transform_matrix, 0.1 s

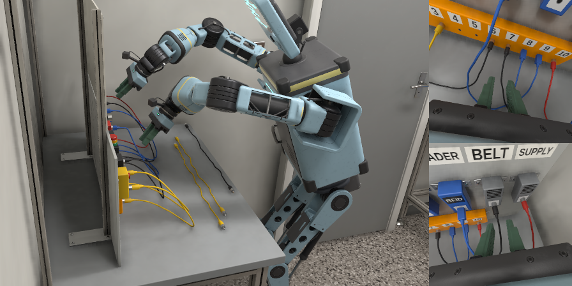R 711 -154 256, 68 -8 -73, 15 -96 24, 23. L 615 26 141, 62 18 -76, 28 -96 1, 23. Base. Camera 601 1469 848, -15 -88 -44, -99 13 7
right matrix: 0.718 0.152 0.679 0.711 0.275 -0.958 -0.077 -0.154 0.639 0.242 -0.730 0.256; gripper: 0.023
left matrix: 0.730 0.284 0.622 0.615 0.223 -0.959 0.176 0.026 0.646 0.011 -0.763 0.141; gripper: 0.023
base: 0.000 0.000 0.000

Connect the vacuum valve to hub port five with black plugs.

right matrix: 0.721 0.125 0.681 0.705 0.250 -0.964 -0.088 -0.171 0.646 0.234 -0.727 0.261
left matrix: 0.705 0.395 0.589 0.572 0.303 -0.918 0.254 0.008 0.641 -0.001 -0.767 0.154
